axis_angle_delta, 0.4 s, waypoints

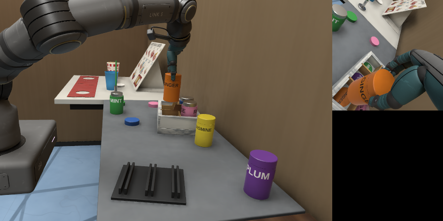R 535 122 183, 7 0 -100, 20 98 1, 45, tips 13 7 104, 19 64 105, 4 64 105. Base. Camera 333 -606 293, 24 93 -29, 97 -23 7

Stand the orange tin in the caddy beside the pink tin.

position: 0.0 0.0 -6.8; rotation: 0.86 -0.50 -0.02 0.3; gripper: 3.0; thumb: 0.1 1.8 -0.2; index: -0.1 -1.2 -0.2; middle: 0.0 -0.7 -0.2
base: 0.0 0.0 0.0
